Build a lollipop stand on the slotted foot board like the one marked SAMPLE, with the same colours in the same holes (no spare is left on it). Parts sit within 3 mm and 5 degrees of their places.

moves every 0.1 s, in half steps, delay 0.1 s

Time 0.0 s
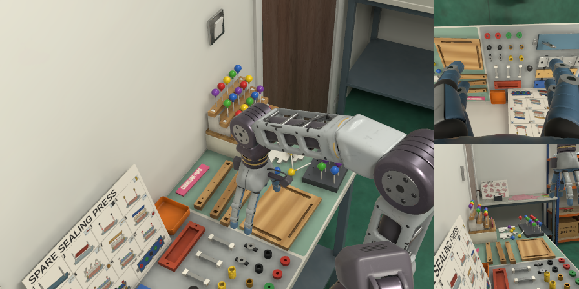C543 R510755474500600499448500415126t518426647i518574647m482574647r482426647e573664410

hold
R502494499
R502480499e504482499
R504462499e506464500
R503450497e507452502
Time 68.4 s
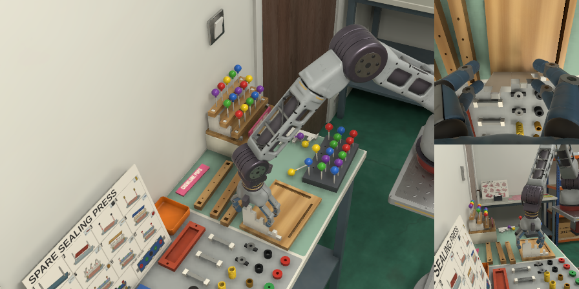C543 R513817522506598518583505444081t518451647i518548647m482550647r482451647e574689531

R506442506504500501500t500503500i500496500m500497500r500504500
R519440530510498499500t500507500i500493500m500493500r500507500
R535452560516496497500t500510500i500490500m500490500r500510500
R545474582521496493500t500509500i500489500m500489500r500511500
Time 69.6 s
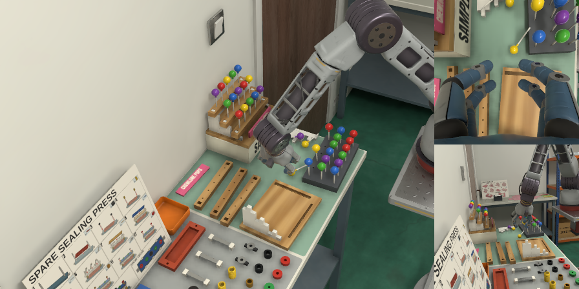C543 R536804564515585551588512454035t518474646i518524646m482525646r482476646e584676544

R552500596521498488500t500499501i500503501r500497501
R552502596520498489500r500493502
R552504596518498490500
R554504596517498488500
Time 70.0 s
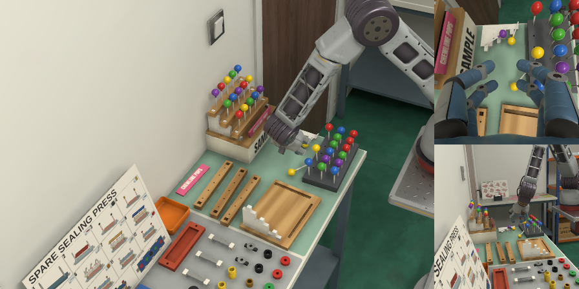C543 R548804586521575562589511456034t518475647i518525647m482525647r482475646e583676551

R551518593518496485500
R547538587517496482500
R539558571514494480500
R530568555511494482500
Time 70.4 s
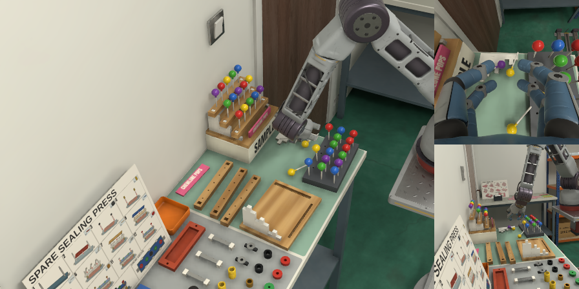C543 R557809602527566570591506459034t518475647i518525647m482525647r482475647e577682558

R519566536508494487500
R508554518
R503534503
R500516500
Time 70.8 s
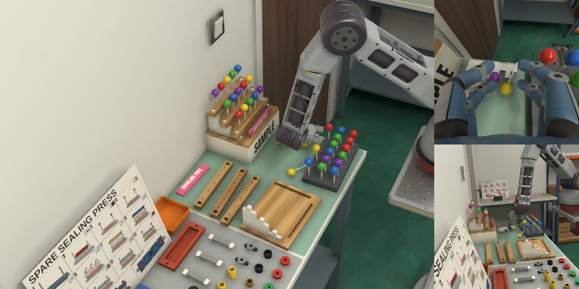C543 R560820609530561574593501462034t518475647i518525647m482525647r482475647e569692561

hold
hold
R499502498
R498508501500504500500
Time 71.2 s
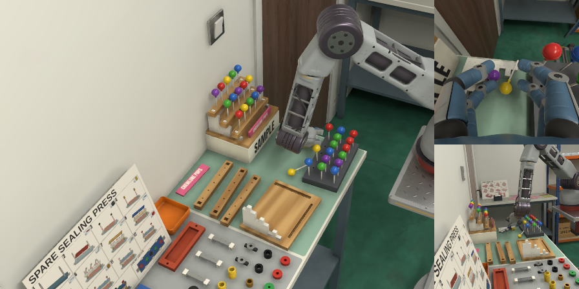C543 R560821609529561574593501462034t518475647i518525647m482525647r482475647e568692561

R496514501497510499500
R497520503497512499500
R499522503500508500500
R499524503
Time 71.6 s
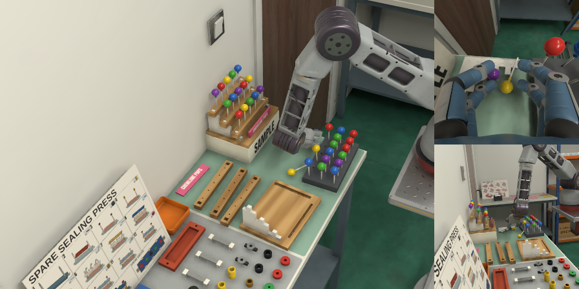C543 R560824609534561571590500457034t518475647i518525647m482525647r482475647e566696562

R500522500500502500500
R500514500
hold
hold
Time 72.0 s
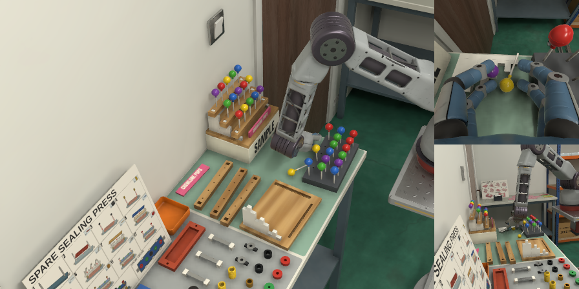C543 R560828609535561571590501456034t519475647i518525647m482525647r482475647e564698563

Rt499502500i500498500m500498500r500502500
Rt499505500i500495500m500495500r500505500
Rm500495500
Rt499505500i500495500m500495500r500505500
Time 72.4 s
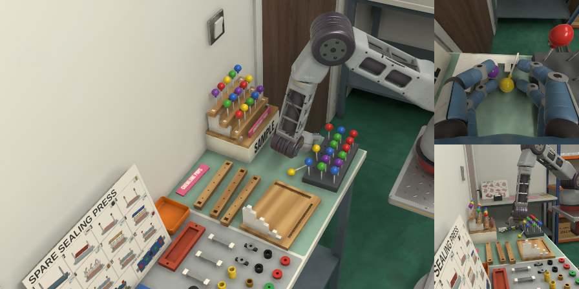C543 R560828609535561571590501456027t519479646i518521647m482522647r482478647e564698563

Rt499504500i500495500m500495500r500505500
Rt499504500i500495500m500495500r500505500
Rt499503501i500495500m500499500r500501500
Rt499503501i500495500r500500499
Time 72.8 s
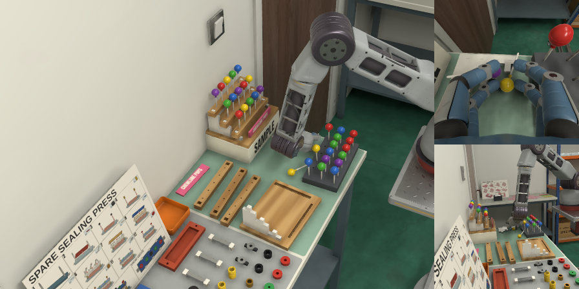C543 R560828609535561571590501456016t519485646i518517647m482519647r482481647e564698563

Rt500503501i500495500m500500499r500500499
Rt500504501i500495500
Rt500504500i500495500
Rt500505500i500495500
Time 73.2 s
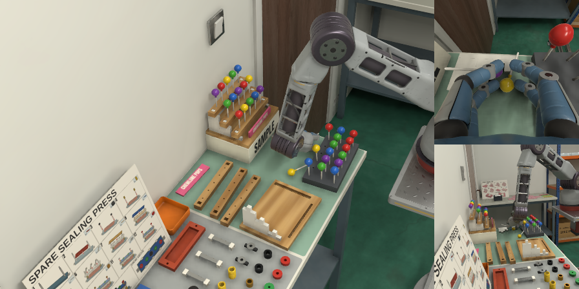C543 R560828609535561571590500456005t519490647i518511647m482520647r482480646e564699563

Rt500505500i500495500r500500501
Rt499500500i500498500m500498500r500501500
Rt500502498i500494497m500493498r500507498
Rt500506496i500489494m500488496r500512496
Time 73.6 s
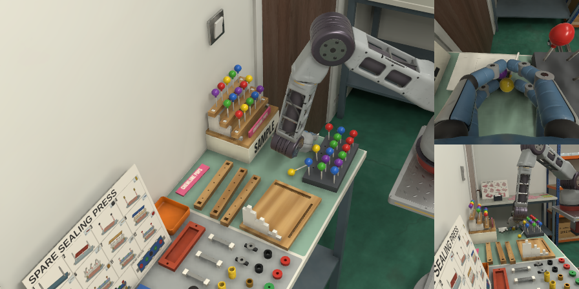C543 R560828609535561571590500456000t518493647i518508647m482519647r482480647e564699563

Rt500509495i500486492m500485494r500515494
Rt500502499i500497498m500495498r500505498
Rt500501500i500498499m500496499r500504499
Rt500500499i500499499
